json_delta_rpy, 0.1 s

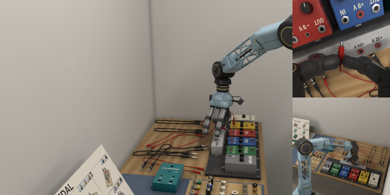R 628 -155 88, 2 8 -100, 23 97 8, 2, tips 0 -14 159, 30 99 175, 0 11 160, -30 96 175. Base. Camera 241 1500 722, 41 -87 -27, -91 -41 -5

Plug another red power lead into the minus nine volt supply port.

{"arm": {"grip": 0.00}}
